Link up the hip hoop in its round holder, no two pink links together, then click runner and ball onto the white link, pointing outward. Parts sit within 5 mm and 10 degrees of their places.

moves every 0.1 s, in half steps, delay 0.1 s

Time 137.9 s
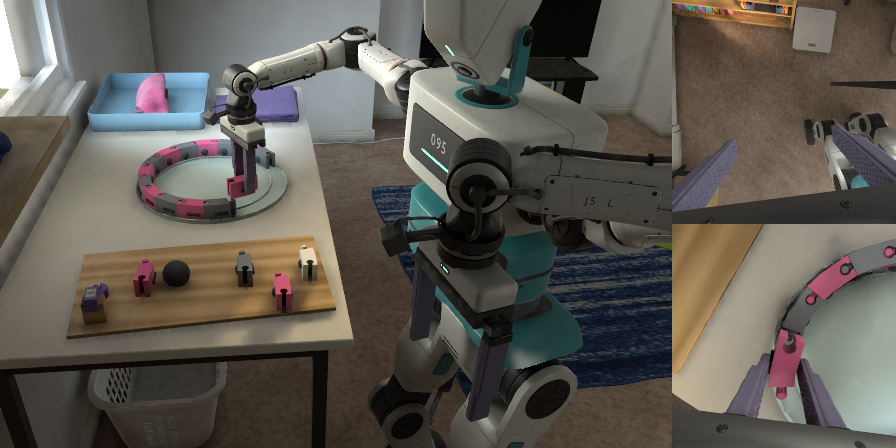C532 R451687592500600500441500581038e518610625 L537639391500600500464500593128e611573377

hold
R500504500
R500510500499500497500
R500518500
R500524500
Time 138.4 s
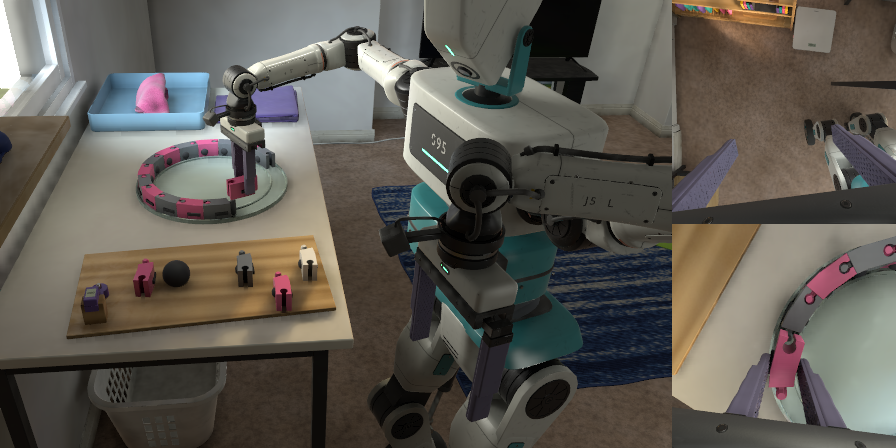C532 R451688592500600500441500581038e517610625 L537639391500600500464500593128e611573377

R500536500
R501544498
R498542499
R500532500
R500518500
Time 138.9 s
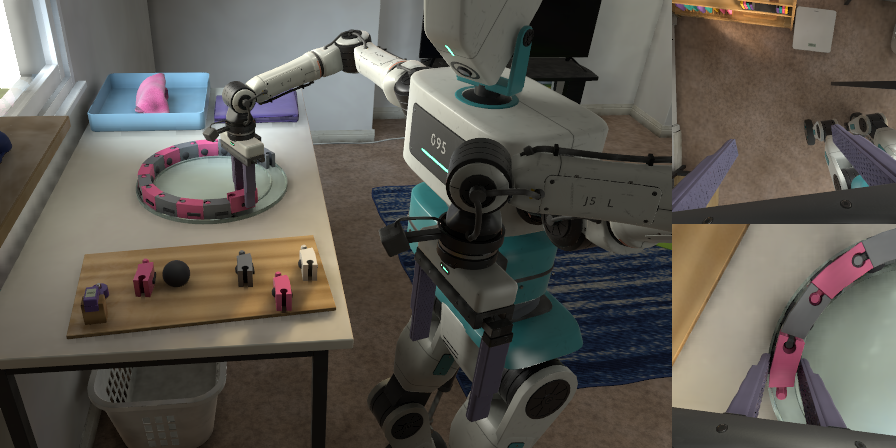C532 R451698591501600500441501581038e515612624 L537639391500600500464500593128e611573377

hold
R500500500
hold
R500500500500500500512
hold
hold
